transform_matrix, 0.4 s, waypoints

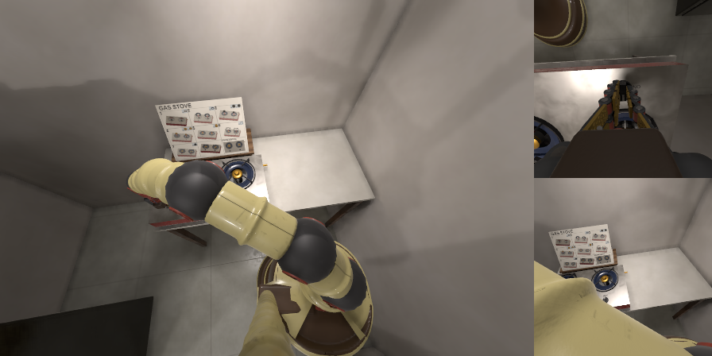R 312 640 136, 0 1 -100, -17 99 1, 12. Base. Camera 40 202 955, 48 1 -88, 3 -100 1
matrix: -0.986 -0.169 0.003 0.312 -0.169 0.985 0.009 0.640 -0.004 0.009 -1.000 0.136; gripper: 0.012
base: 0.000 0.000 0.000

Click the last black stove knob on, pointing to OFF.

matrix: -0.985 -0.170 0.010 0.319 -0.169 0.986 0.008 0.641 -0.011 0.007 -1.000 0.126; gripper: 0.000
